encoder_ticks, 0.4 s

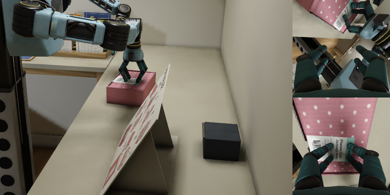R joints 79 -2 -94 82 -102 84 -81, 398 101 87, 2 0 -100, 97 -25 2, 31, tips 18 -25 131, 19 22 130, -19 22 130, -19 -29 131. L joints 21 100 -45 119 154 -67 108, 308 237 189, -15 -86 -49, 49 -50 71, 68, tips 19 43 131, 19 -42 131, -19 -43 131, -19 43 131. Torso joints 707. Base. Camera 414 -1473 655, 2 92 -39, 100 -1 3
2947,2027,975,2979,892,3009,1130,31,18,-25,131,19,22,130,-19,22,130,-19,-29,131,2291,3184,1534,3398,3799,1288,3281,68,19,43,131,19,-42,131,-19,-43,131,-19,43,131,707,0,0,2048

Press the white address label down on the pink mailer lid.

2945,2029,969,2979,883,3004,1131,23,18,-21,130,19,19,130,-19,20,130,-19,-19,130,2291,3184,1534,3398,3800,1287,3282,69,19,43,131,19,-42,131,-19,-43,131,-19,43,131,706,0,0,2048
